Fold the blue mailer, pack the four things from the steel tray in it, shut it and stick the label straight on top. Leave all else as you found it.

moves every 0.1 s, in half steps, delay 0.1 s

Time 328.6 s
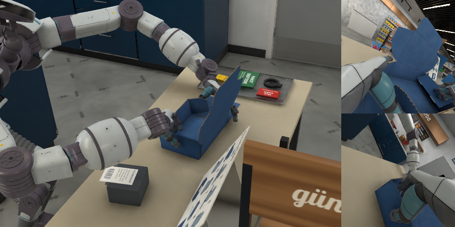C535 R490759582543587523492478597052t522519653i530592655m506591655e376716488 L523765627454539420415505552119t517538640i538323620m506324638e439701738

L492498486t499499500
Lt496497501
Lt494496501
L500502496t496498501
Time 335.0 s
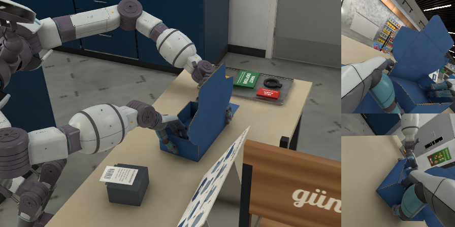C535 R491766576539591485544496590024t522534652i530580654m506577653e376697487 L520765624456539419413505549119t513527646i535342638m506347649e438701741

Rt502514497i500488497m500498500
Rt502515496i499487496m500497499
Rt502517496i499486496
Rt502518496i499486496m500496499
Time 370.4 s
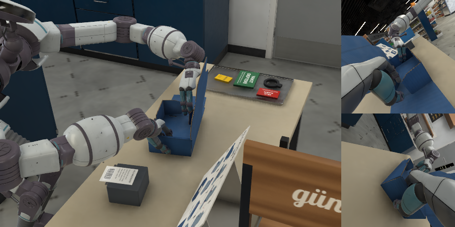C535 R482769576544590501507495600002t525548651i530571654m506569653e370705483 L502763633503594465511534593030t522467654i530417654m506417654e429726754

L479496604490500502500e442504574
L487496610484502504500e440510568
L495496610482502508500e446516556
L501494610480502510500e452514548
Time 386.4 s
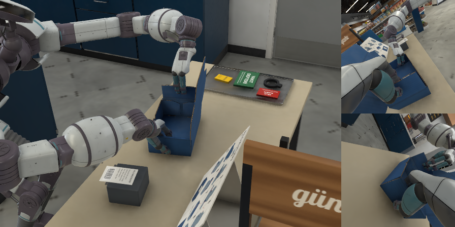C535 R482769576545589501508494599002t524546651i534569654m506568653e370705483 L496738631500600497515503599000t522455651i530439653m505437654e437714741

L510506528t502478492i499517492m501510495
L516508556t501492498i500506498m500503499
L520514570t500501500i501500500m500499500
L518518562i501500500e480504536
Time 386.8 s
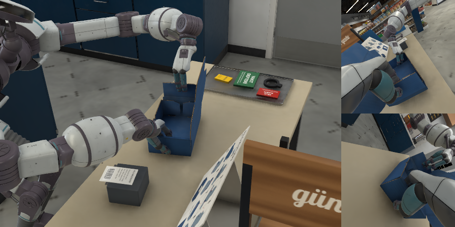C535 R482769576545589501508494599002t524546651i534569654m506568653e370705483 L497738638500600497515503599000t521456651i529438654m505437655e435715745

L516524550t500500499i500499499m500499499
L514524544t500500499
L510522532498500502500t500502500i501497500m500497500
L508518524t500507501i501490500m500491500
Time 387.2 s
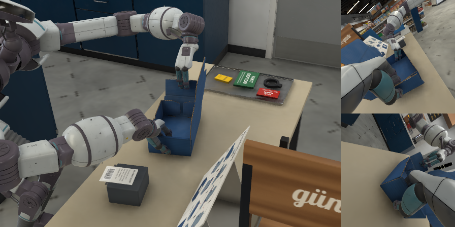C535 R482769576545589501508494599002t524546651i534569654m506568653e370705483 L499742648500600496515504599002t522458651i530436653m505435654e432717751

L508508516496500502500t500512502i500484501m501484500
L508492512496500502500t500513501i500483501m501484500
L508460518494500500500t500512501i499485501m501486500
L510438530490500498500t500511500i500488500m500488500e490476520
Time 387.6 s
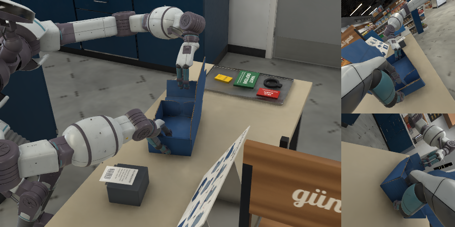C535 R482769576545589501508494599002t524546651i534569654m506568653e370705483 L500741651499600493515507599031t521470653i530419654m506419654e430718753

L514458562482502492500t500511500i500489500m500489500
L517498590474506488500t500509500i500491500m500491500
L519528606470508486500t500505500
L519534604470506486500t500501500e436536568
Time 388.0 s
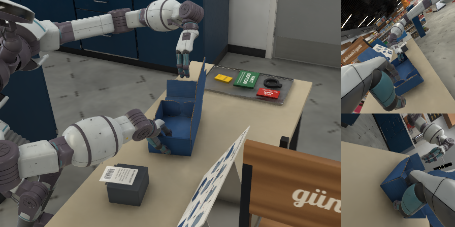C535 R482769576545589501508494599002t524546651i534569654m506568653e370705483 L502734665505598479519520596056t521482653i530406654m506405654e424718762

L516550582470506488500t500499500e442540554
L514566558468506492500t500498500e454548536
L510592524468508500500t500497500e472560512
L508600500470506504500e484562498
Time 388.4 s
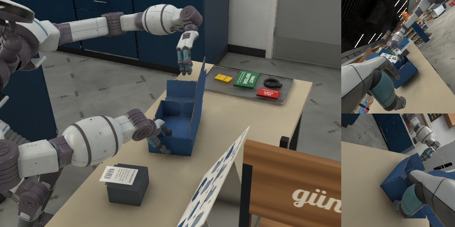C535 R482769576545589501508494599002t524546651i534569654m506568653e370705483 L504744679511590458525539589057t521482653i530405654m506404654e413726773

L504572490482504504500
L504532494
hold
hold
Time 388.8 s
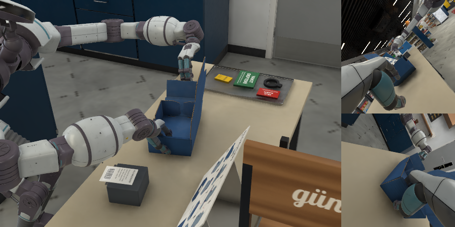C535 R482769576545589501508494599002t524546651i534569654m506568653e370705483 L504754678509585448526549583055t521480653i530404654m506404654e411735772

L506506498500500502500
L506506498
hold
L502502480
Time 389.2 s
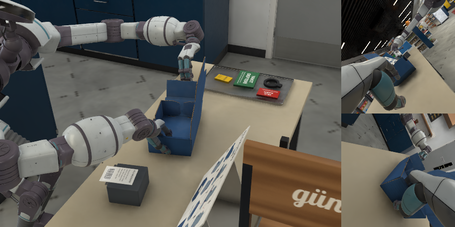C535 R482769576545589501508494599002t524546651i534569654m506568653e370705483 L504754678508585448526549583055t521480653i530404654m506404654e411735772

L498500452
L494498426
L492496418e518502480
L492492418e518496482
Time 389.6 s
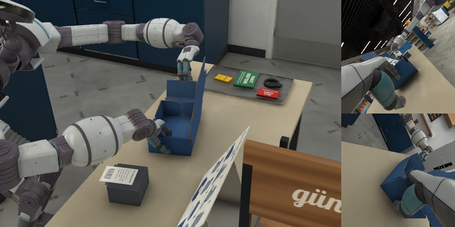C535 R482769576545589501508494599002t524546651i534569654m506568653e370705483 L503754668508585448526549583055t521480653i530404654m506404654e413736770

L492488418
L490488416
L489484410
L487492408502500498500e526498470
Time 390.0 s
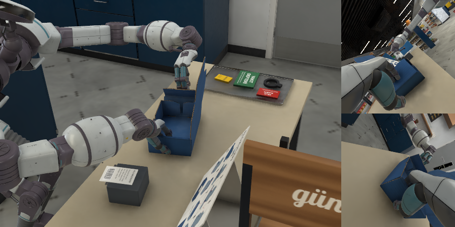C535 R482769576545589501508494599002t524546651i534569654m506568653e370705483 L500750651508585448526549583055t521480653i530405654m506404654e417736765

L487500412508498498500e528490470
L490512420516496498500e528484470
L490526426522494496500e528480470
L494528444520496496500e522480476
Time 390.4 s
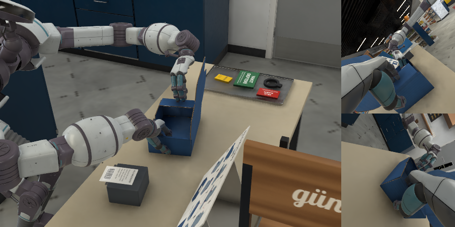C535 R482769576545589501508494599002t524546651i534569654m506568653e370705483 L497750635510589455525542587055t521480653i530405654m506404654e423734759

L498518472i500499501
hold
hold
hold
